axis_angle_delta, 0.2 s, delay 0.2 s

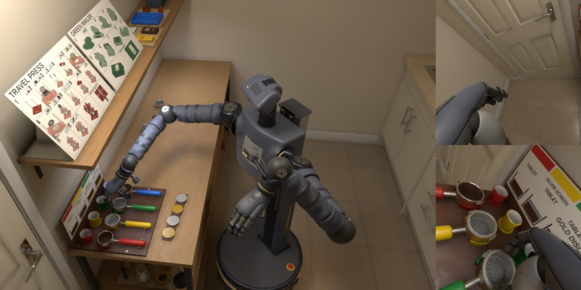R 671 -336 70, 0 0 -100, 100 0 0, 56, tips 15 11 124, 24 82 125, 6 82 125, -10 40 66, -22 39 59. L 420 351 485, 0 0 -100, -100 0 0, 96, tips 15 12 123, 21 -106 124, 4 -106 125, -13 -107 122, -28 -104 102. Base. Camera 879 898 1440, -41 -63 -66, -84 55 -1

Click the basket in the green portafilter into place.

right position: 0.0 0.0 -0.2; gripper: 4.2; thumb: 0.0 0.7 0.0; index: 0.0 -0.5 0.0; middle: 0.0 -0.4 0.0; ring: 0.1 0.0 -0.1; little: 0.1 0.0 -0.1
left position: 0.0 0.0 0.0
base: 0.0 0.0 0.0
